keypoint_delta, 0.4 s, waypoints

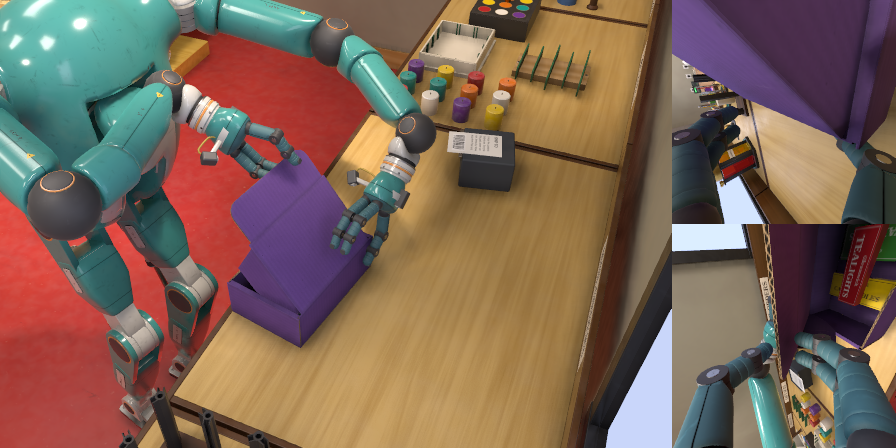R -88 706 906, 85 47 -25, -41 88 26, 24, tips 0 -21 146, 12 20 146, -12 20 146. L 29 839 830, -46 62 -63, 42 78 46, 101, tips 0 60 145, 12 -58 147, -12 -58 147. Base. Camera 933, 0 68 73, 100 1 0

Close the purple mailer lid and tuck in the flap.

R495508503500497501512480494t500507500i500494500m500495500 L500500500498497498502504502t500499500i500500501m500500500 B500500500
